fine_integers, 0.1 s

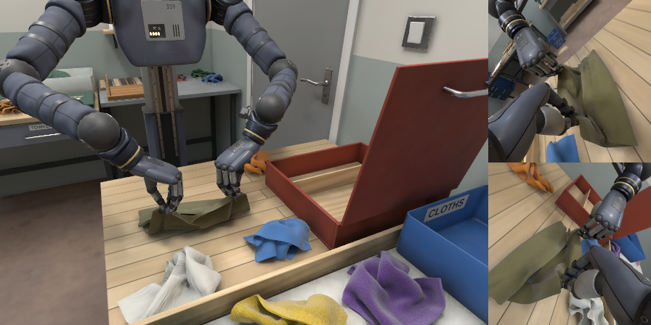R 578 -122 897, 10 0 -100, 5 100 0, 0, tips 15 41 124, 22 52 126, 4 48 126, -12 47 122, -28 49 109. L 578 39 897, 10 0 -99, -6 100 -1, 0, tips 13 -41 125, 21 -52 126, 7 -51 126, -13 -47 122, -28 -49 110. Base. Camera 1165 -195 1304, -81 37 -46, 41 91 1
57794,-12224,89715,703,30445,-3,0,1517,4087,12438,2164,5157,12602,390,4804,12587,-1242,4688,12164,-2761,4887,10950,57794,3937,89738,-948,30397,-53,0,1334,-4117,12467,2106,-5178,12608,700,-5063,12602,-1272,-4685,12169,-2807,-4915,10958,0,0,0

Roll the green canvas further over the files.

57296,-12249,89639,687,30545,23,3,2026,7720,10406,1870,2981,11580,497,3701,11974,-1242,4682,12165,-2768,4881,10949,57374,4014,89788,-944,30499,-43,35,1955,-7889,10379,1888,-2745,11431,510,-3888,11910,-1272,-4678,12169,-2786,-4999,10954,6,0,2
